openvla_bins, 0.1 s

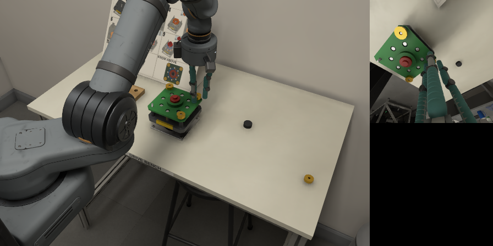R 40 -89 1073, 0 73 69, 48 -61 64, 31. Base. Camera 781, 0 -73 -69

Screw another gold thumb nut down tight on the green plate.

128 128 128 128 98 100 62 128 128 128
